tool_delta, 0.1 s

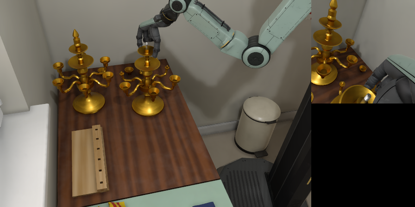R -31 691 1083, -11 97 -20, -68 7 73, 46, tips 20 11 149, 20 98 150, 8 54 76, -13 51 67. Base. Camera 1009, 0 68 74, 100 0 0

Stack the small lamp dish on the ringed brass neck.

R500500500500500499486t500501500i500498500m500499501r500499501
